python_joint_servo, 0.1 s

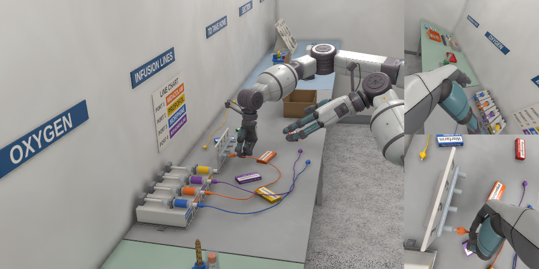R joints 127 34 -107 83 -80 72 -15, 860 -111 77, 32 60 -73, -36 -64 -68, 0, tips 24 48 133, 28 65 136, 9 55 83. L joints 83 64 -27 144 43 -98 143, 638 268 380, 75 -49 -44, -46 -87 18, 119, tips 21 13 152, 30 -130 154, 6 -130 154. Torso joints 411. Base. Camera 720 1641 907, 15 -91 -38, -99 -14 -7
right.servo_j([2.212, 0.597, -1.869, 1.447, -1.397, 1.265, -0.260])
right.gripper.move(0.000)
right.move_thumb(0.024, 0.048, 0.133)
right.move_index(0.028, 0.065, 0.136)
right.move_middle(0.009, 0.055, 0.083)
left.servo_j([1.453, 1.125, -0.474, 2.505, 0.747, -1.703, 2.501])
left.gripper.move(0.119)
left.move_thumb(0.021, 0.013, 0.152)
left.move_index(0.030, -0.130, 0.154)
left.move_middle(0.006, -0.130, 0.154)
torso.move(0.411)
base.move(0.000, 0.000, 0.000)

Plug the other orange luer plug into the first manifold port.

right.servo_j([2.209, 0.587, -1.865, 1.422, -1.378, 1.283, -0.266])
right.gripper.move(0.001)
right.move_thumb(0.025, 0.051, 0.132)
right.move_index(0.028, 0.062, 0.134)
